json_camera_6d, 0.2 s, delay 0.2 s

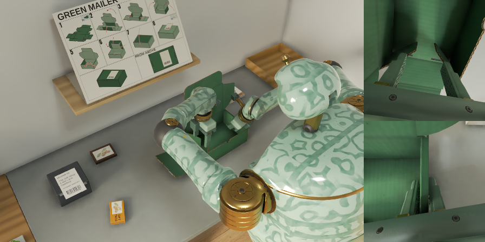R 211 15 1682, -31 31 90, 65 -62 44, 14. L 76 68 1555, 1 71 70, 58 57 -58, 60. Base. Camera 1982, -2 -71 -70
{"right": {"position": [0.211, 0.015, 1.682], "rotation": [-0.697, -0.717, 0.012, 0.647, -0.622, 0.440], "gripper": 0.014}, "left": {"position": [0.076, 0.068, 1.555], "rotation": [0.813, -0.412, 0.411, 0.582, 0.568, -0.582], "gripper": 0.060}, "base": [0.000, 0.000, 0.000]}

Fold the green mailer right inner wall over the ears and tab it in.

{"right": {"position": [0.211, 0.030, 1.696], "rotation": [-0.700, -0.715, 0.003, 0.641, -0.625, 0.445], "gripper": 0.029}, "left": {"position": [0.076, 0.073, 1.561], "rotation": [0.813, -0.411, 0.413, 0.583, 0.566, -0.584], "gripper": 0.060}, "base": [0.000, 0.000, 0.000]}
